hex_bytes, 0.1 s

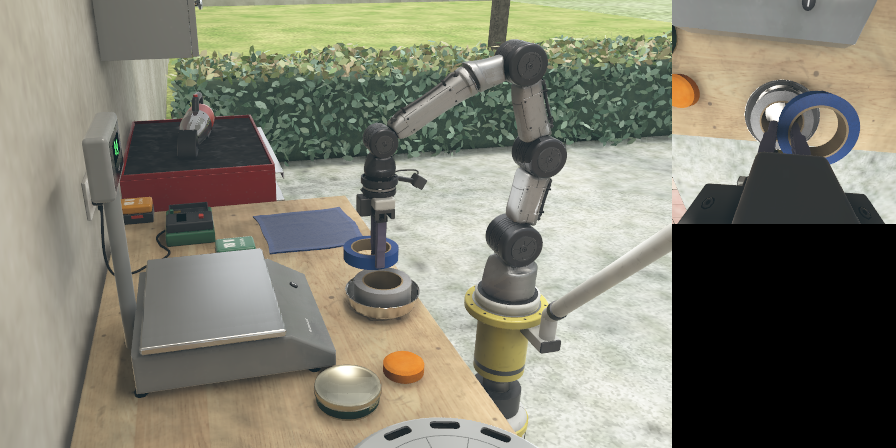R 80 549 1110, 0 100 -1, -23 1 97, 18. Camera 659, 0 39 92, 100 0 0

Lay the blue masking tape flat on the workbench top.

83992780F800800800FFF
